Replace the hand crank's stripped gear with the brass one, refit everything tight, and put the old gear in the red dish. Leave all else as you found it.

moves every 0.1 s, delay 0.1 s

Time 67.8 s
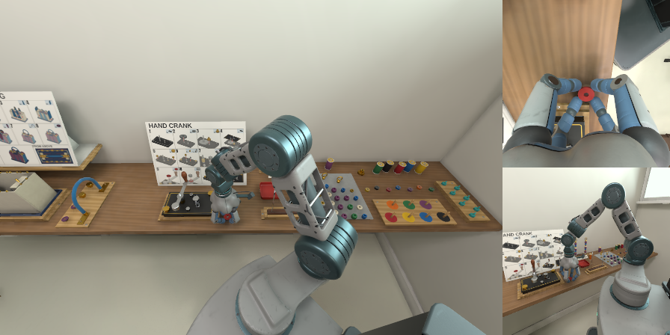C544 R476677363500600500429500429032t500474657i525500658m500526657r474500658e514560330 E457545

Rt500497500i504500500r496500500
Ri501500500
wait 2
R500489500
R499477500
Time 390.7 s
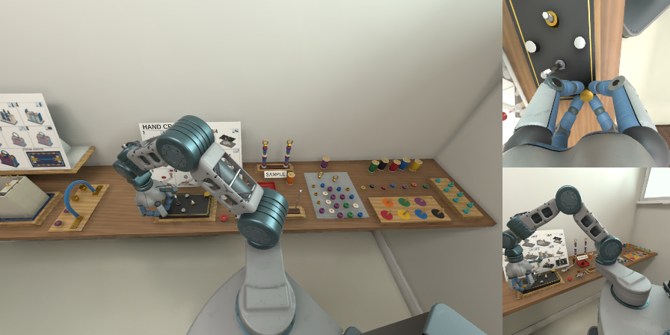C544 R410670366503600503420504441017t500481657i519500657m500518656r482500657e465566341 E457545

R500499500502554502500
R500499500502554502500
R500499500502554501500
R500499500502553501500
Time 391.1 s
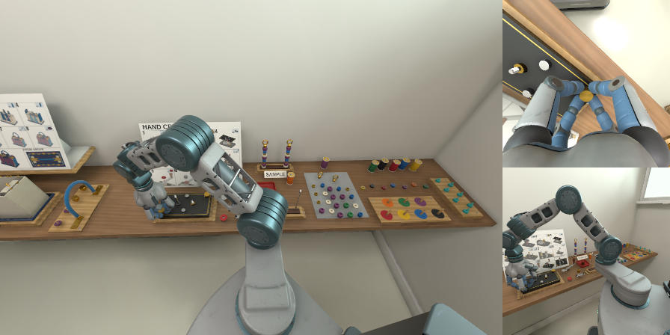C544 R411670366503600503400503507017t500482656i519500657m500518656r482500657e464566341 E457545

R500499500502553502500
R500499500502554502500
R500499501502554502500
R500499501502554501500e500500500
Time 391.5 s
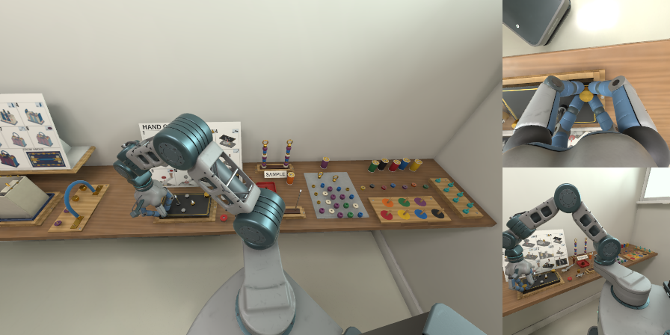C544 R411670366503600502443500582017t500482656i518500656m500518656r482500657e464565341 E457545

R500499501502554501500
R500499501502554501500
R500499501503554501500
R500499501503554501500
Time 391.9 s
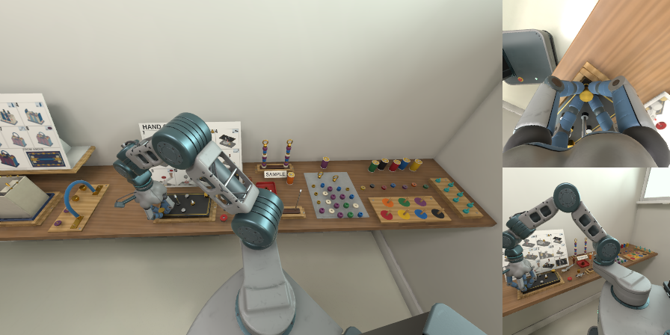C544 R411670366504600502519498598017t500482656i518500656m500518657r482500657e463564341 E457545

R500499501503554502500e502499499
R500499501502554502500i468499478r534499476
R500499501502550501500
R500499501502532500500
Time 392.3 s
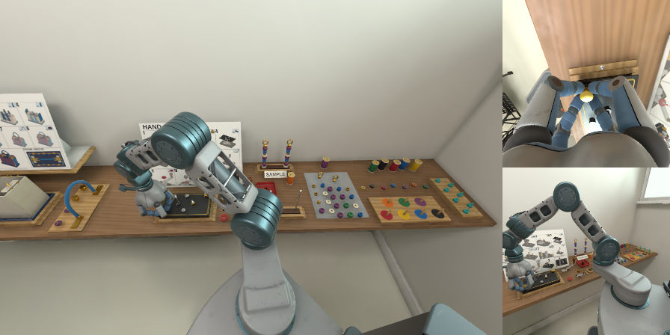C544 R410670366503600502584496555017t500482656i518500656m500519657r482500657e463564341 E457545

hold
hold
R500499501500500500500
hold
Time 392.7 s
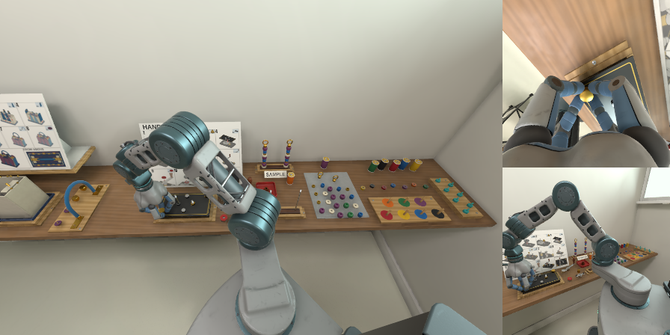C544 R411670366504600502596496529017t500482656i518500656m500519657r482500657e462564341 E457545

hold
Rt500516491i475499484m499474484r527499483
Rt500506498i491500496m500491496r510500496
Rt500499500i501500500m500501500r499500500
Rt500497500i503500500m500503500r497500500
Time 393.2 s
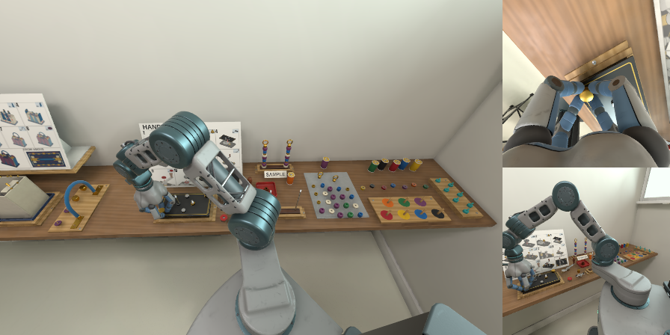C544 R411670366504600502596496529018t500482656i519500657m500519657r481500657e462564341 E457545

Rt500495499i505500499m500504499r496500499
Rt500493500i507500500m500507499r493500499
Rt500494501m500506500r492500500
Rr496500500
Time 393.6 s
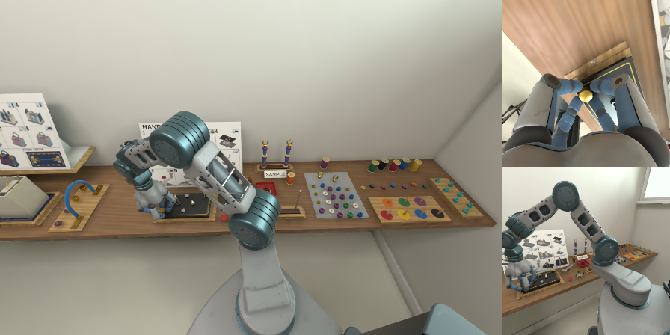C544 R411670366504600502596496529029t500476656i524500656m500524657r476500657e462564341 E457545

R500499499
R500491500
R500485500500496500500
R501488500499478500500
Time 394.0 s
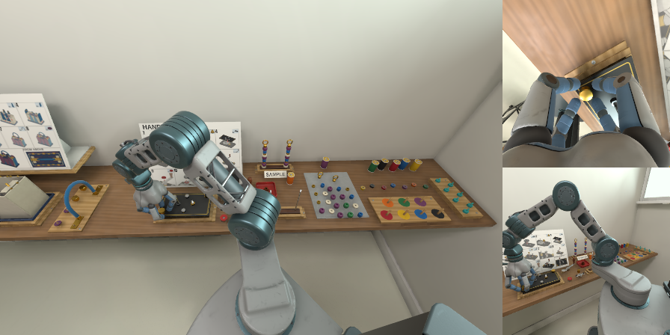C544 R410668366504600502596496529036t500473657i528500657m500528657r472500657e463563340 E457545

R500496500499458499500
R500500500499448498500
R500500500498446498500
R500500500498446498500
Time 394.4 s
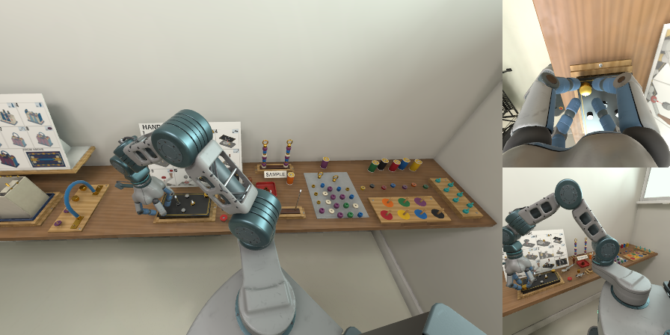C544 R410665366503600503569495573036t500473657i528500657m500528657r472500657e464562340 E457545

R500500500498447499500
R500500500498447499500e504505502
R500500500498446498500
R501500500498446498500
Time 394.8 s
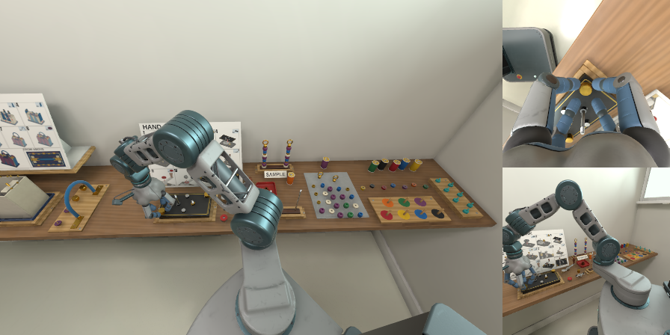C544 R411665366503600503496497600036t500473657i528500657m500528657r472500657e465563340 E457545

R500500499498446499500
R500500500498447499500
R501500501498447498500
R500500500498446498500
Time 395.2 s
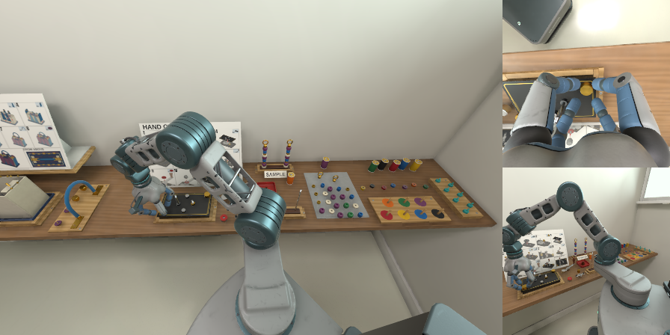C544 R411665366503600503426501567036t500473657i528500657m500528657r472500657e466564340 E457545

R500500500498446499500
R500499500498447499500
R499500499499447499500e501505500
R499500499499446498500
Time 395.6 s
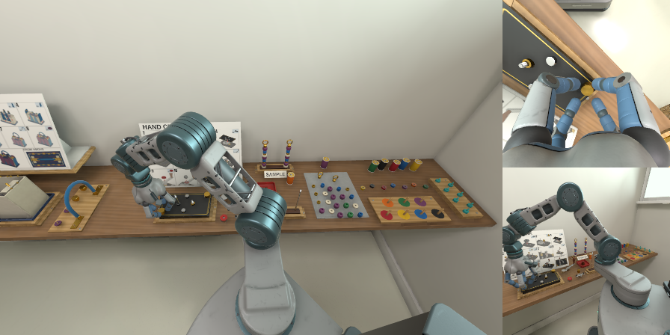C544 R411665366503600502400503503036t500473657i528500657m500528657r472500657e466564341 E457545

R501500500498446498500
R500500500498446499500
R500500500498447499500
R500499500498447499500
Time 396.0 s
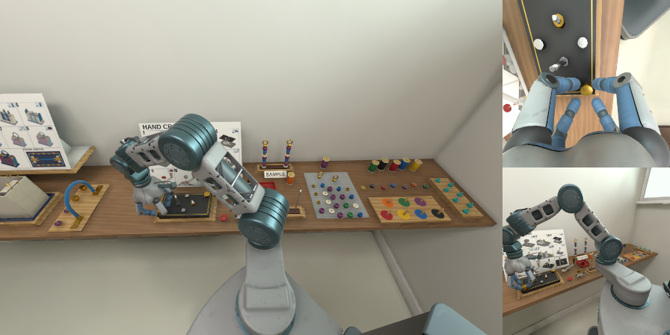C544 R411665366504600502428504430036t500473657i528500657m500528657r472500657e467565340 E457545

R500501500499450499500
R500509500499468499500
R500514500
R500511501
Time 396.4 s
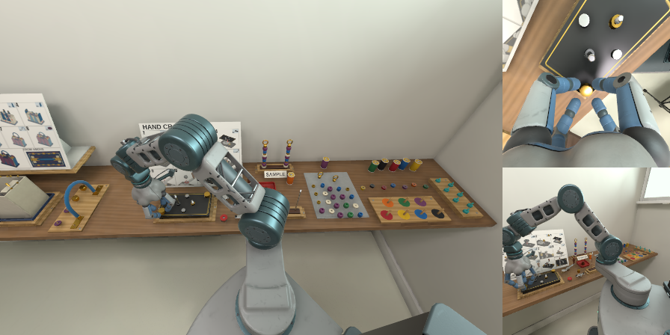C544 R411666366503600502494503400036t500473657i528500657m500528657r472500657e466566341 E457545

hold
hold
hold
Rt500504500i496500500m500496500r504500500
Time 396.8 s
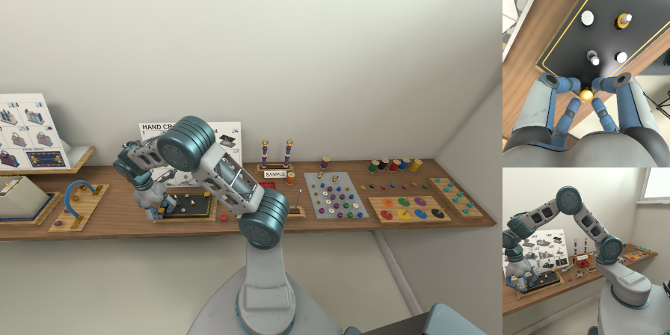C544 R411669366504600502498502400036t500473657i528500657m500528657r472500657e465567341 E457545

hold
Rt500504500m500496500r504500500
Rt500504500i496500500m500496500r504500500
Rt500504500m500496500r504500500
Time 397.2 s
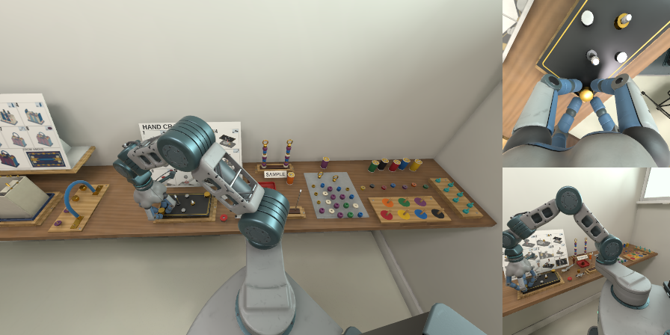C544 R411669366504600502498502400028t500477657i524500657m500524657r476500657e465567341 E457545

Rt500504500i496500500m500496500r504500500
Rt500504500i496500500m500496500r504500500
Rt500499500i496500500m500501500r499500500
Rt500505497i492500496m500491496r508500496
Rt500517490i476500485m500474485r526500485
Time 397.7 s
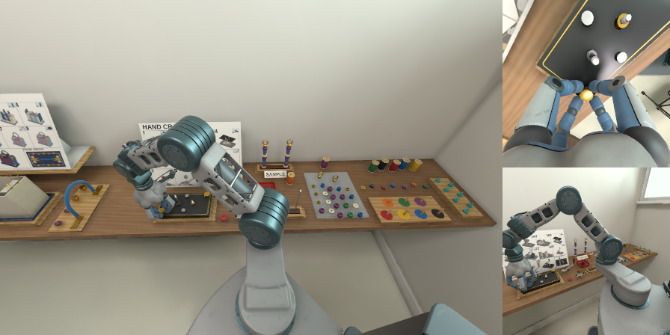C544 R411669366504600502498502400023t500480657i520500658m500522658r478500657e465567341 E457545

Rt500522488i470500480m500467480r532500480
Rm500469480
R500499500501503500500i470500480r531500480
R500499500501522501500t500521488m500468479
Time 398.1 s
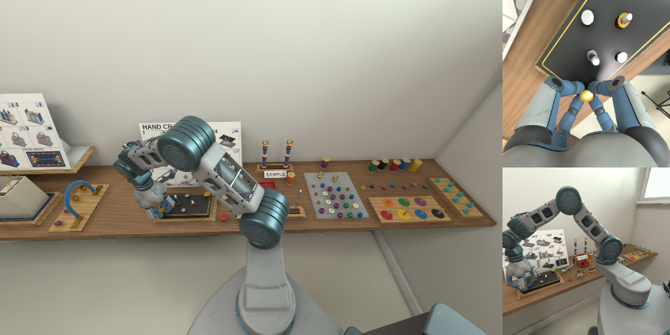C544 R411670366504600502497502400018t500482656i518500656m500519657r481500656e465567341 E457545

R499499500502543501500i469500479m500467478r532500479e501500499
R499499500502553501500t500523487i467500477m500465476r534500477
R499499500502554501500t500525484i463500473m500462472r537500473
R499499500502554501500t500527483i461500470m500460469r540500470
